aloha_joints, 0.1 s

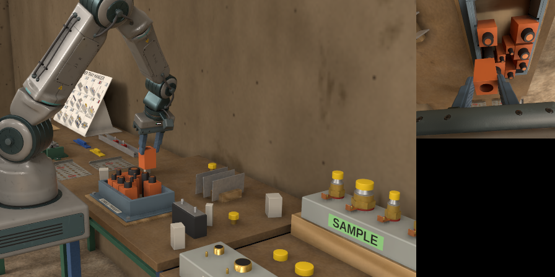R joints 45 31 59 125 -10 35 -73, 454 106 164, 0 36 -93, -100 -1 0, 39. Torso joints 575. Base. Camera -293 -1347 629, 53 81 -26, 84 -55 1
[0.780, 0.544, 1.029, 2.180, -0.175, 0.605, -1.271, 0.35, 0.575, 0.000, 0.000, 0.000]

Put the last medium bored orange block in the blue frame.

[0.811, 0.547, 1.040, 2.203, -0.174, 0.604, -1.297, 0.26, 0.575, 0.000, 0.000, 0.000]
